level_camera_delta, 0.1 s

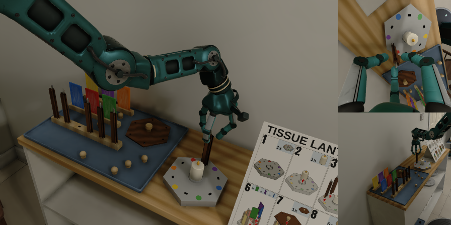R 165 523 651, -7 100 -5, -100 -8 -2, 34, tips 0 -25 152, 23 13 152, -21 12 152. Base. Camera 668, 4 57 82, 100 -8 0

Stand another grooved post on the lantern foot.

R492457504501502499501t500498501i501501501m497502501
